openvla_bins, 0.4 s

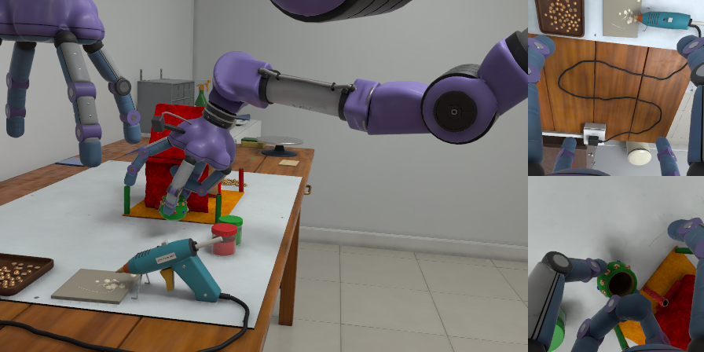R -174 52 1028, -46 85 25, 14 -21 97, 46, tips 0 -30 178, 98 0 179, -1 35 180, 26 0 113. L -254 -46 619, -5 98 21, 73 -11 68, 195, tips 0 110 179, 110 0 179, 0 -110 179, -110 0 179. Camera 344, 5 -98 -21

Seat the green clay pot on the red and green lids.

175 111 97 129 128 128 40 128 128 128 128 128 128 128 128 128 128 128 128 128 128 128 128 128 128 255 128 128 128 128 128 128 128 128 128 128 128 128
